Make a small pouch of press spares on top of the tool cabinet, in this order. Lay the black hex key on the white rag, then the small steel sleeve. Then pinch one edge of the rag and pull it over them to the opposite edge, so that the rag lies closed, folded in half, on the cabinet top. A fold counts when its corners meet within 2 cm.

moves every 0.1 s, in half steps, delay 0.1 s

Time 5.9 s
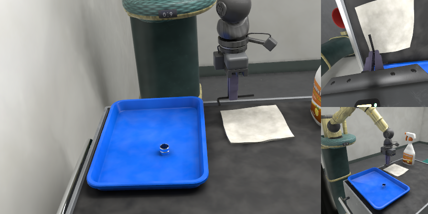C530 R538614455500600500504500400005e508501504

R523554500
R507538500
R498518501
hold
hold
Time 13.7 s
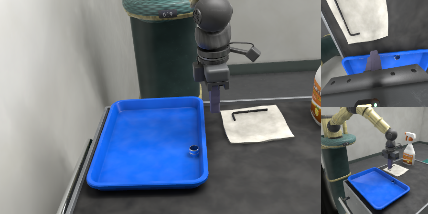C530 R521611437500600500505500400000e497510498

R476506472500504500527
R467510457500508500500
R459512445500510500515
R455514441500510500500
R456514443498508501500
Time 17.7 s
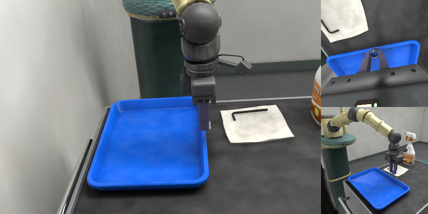C530 R516611425500600499497499400021e496522494

R577498565501494502500
R574498567500494500500
R575498569
R576506564500496500500
R572518557500494500500
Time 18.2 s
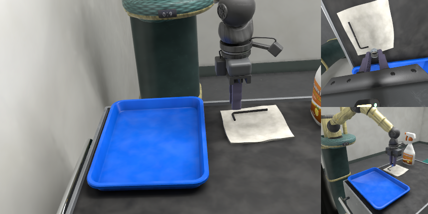C530 R536611443500600500501500400021e506509500

R550538540
R525554522502498499500
R508552509
R501534502
R498514501
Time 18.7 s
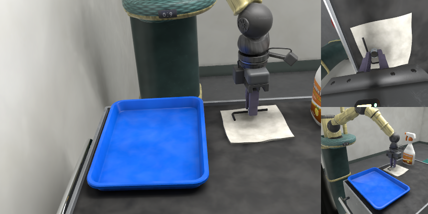C530 R546623451500600501504501400021e514512500

R498504501
hold
hold
hold
hold
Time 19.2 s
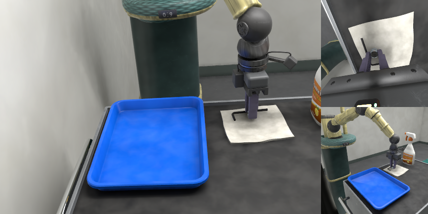C530 R546624450500600500504500400021e514513499

hold
R504498502
R500498500
hold
hold
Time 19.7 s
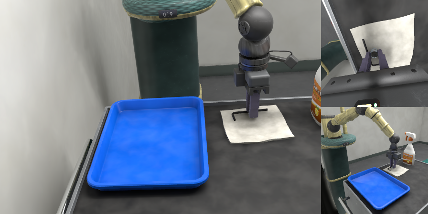C530 R546624451500600500504500400021e515513500

hold
R500500500500500500512
hold
hold
hold
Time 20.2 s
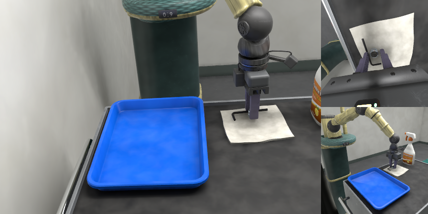C530 R546624451500600500504500400033e514513500

R500498504
R502498503
R504500500
hold
hold
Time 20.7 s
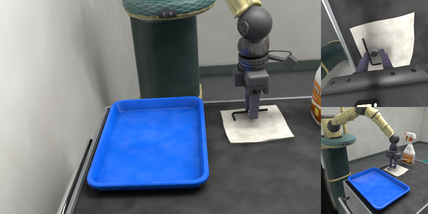C530 R546624451500600500504500400033e514513500

hold
hold
R498500497
hold
R497500499
R497500499
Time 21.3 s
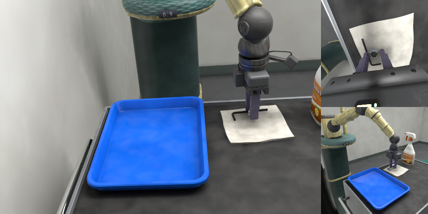C530 R546624451500600500504500400033e514513500

hold
hold
R499478494
R498458482501500497500
R501460452504498488500
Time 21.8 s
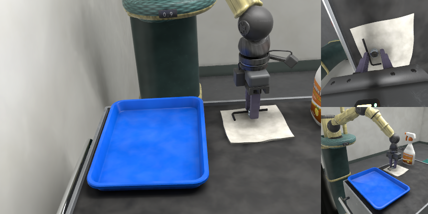C530 R546622450500600500504500400033e514512500

R503478423508498479503
R501496422510498478500
R503502435506500480500
R507502446506500482500
R504510453505498485500
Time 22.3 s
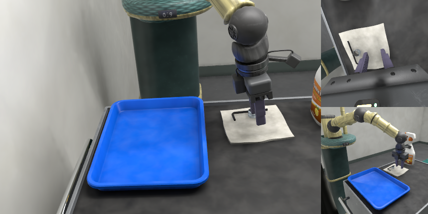C530 R547617433516599507506506400036e506526494

R503534463503498489500
R503546477
R500538493499502498500
R500522500
hold
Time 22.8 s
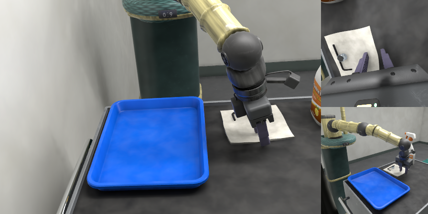C530 R547625425524597510507508401036e509549492

hold
R504504502500500500490
R503504505500498500480
R502502508
R501504509500500500492
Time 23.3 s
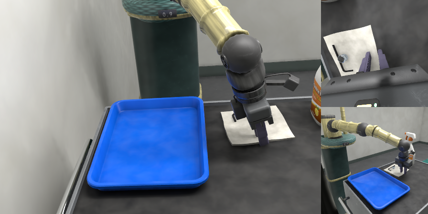C530 R547625426524597509507508401017e509549492

R498504513
R495504515500500500495
R496506512500500500495
R496510509
hold
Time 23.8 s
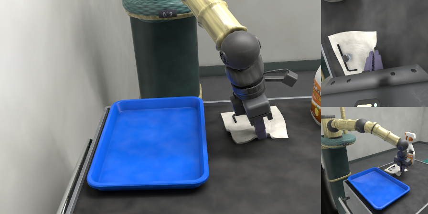C530 R547625429525597509508507401003e506542492

hold
hold
hold
hold
R499492505
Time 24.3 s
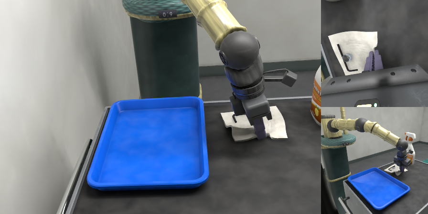C530 R547625429525597509507507401003e505541492

R498476508
R500460519496502500500
R499450529488504500500
R494452541486504499500
R494462548487504498500
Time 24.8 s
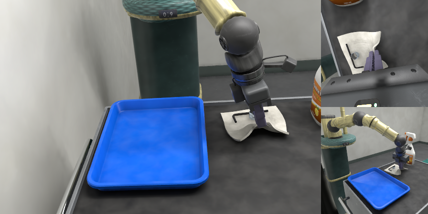C530 R548618433524597505506503400003e502527493

R497476556488504500500
R498490562487504501500
R497502565486502499500
R496514563487502498500
R498526558493502500500
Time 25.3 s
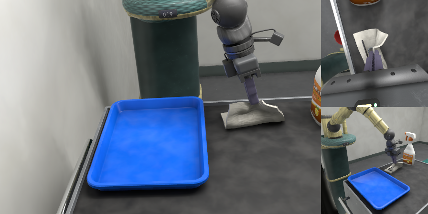C530 R546613448525596491503490401003e498504501

R500534549496502500500
R501534537
R500526523
R498514513
R499506505
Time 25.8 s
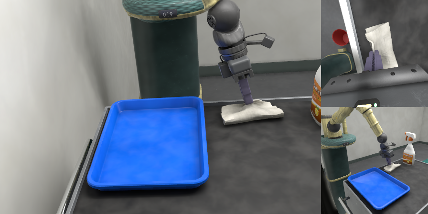C530 R546621459525596486501485401003e502501503

hold
hold
hold
R500498500500500500513
R501498502
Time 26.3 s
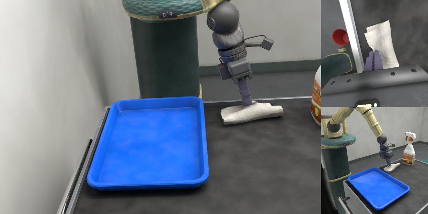C530 R546622460525596487501486401003e502501502

hold
hold
R501496502
R501478509
R496456516500500500533
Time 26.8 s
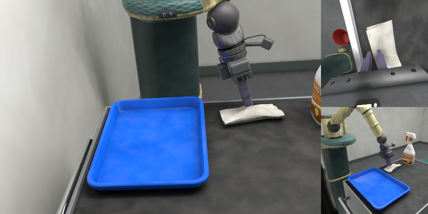C530 R546621460525596487501486401016e502501503

R483432515
R473418509500500500538
R472424503
R476444498
R486470499
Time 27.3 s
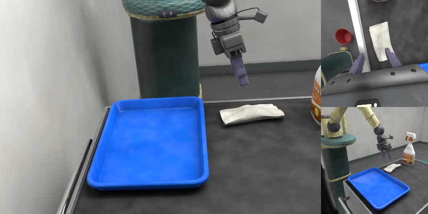C530 R541604463525596486501485401060e495488510

hold
R500498500
R502498503
R500500500
R496502498
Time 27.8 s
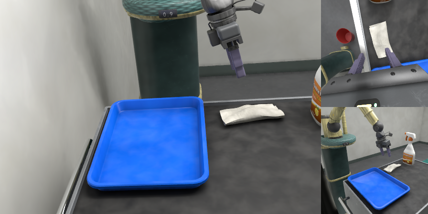C530 R540600463525596487502486401060e493485512

R496500498
hold
R500498500
hold
hold
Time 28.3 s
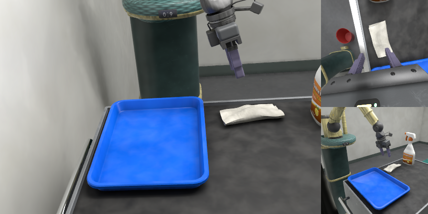C530 R539600463525596486501486401060e493486512

R501500502
hold
R502498503
hold
hold
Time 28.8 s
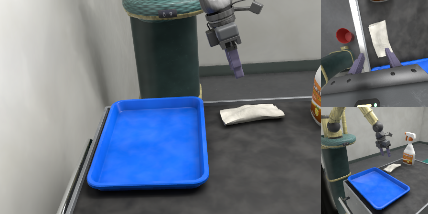C530 R539600463525596486501486401060e493486512

hold
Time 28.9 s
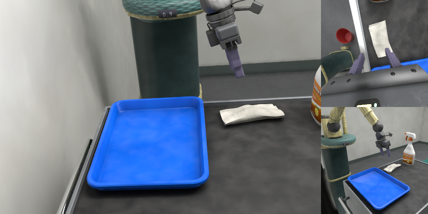C530 R539600463525596486501486401060e493486512

hold
R501500502
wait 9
R498498501
R496500498
R496500498
hold
hold
R500500500
done
